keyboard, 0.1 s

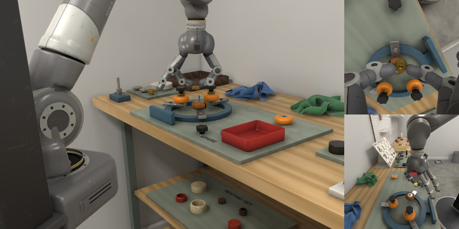R 60 259 1185, -5 100 1, -100 -5 8, 18, tips 0 -23 158, 30 110 168, 0 18 160, -30 110 168. Base. Camera 390, -2 28 96, 100 6 0

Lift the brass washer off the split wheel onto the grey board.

> a5 f12 s16 q1 x14 index 0 1 -1
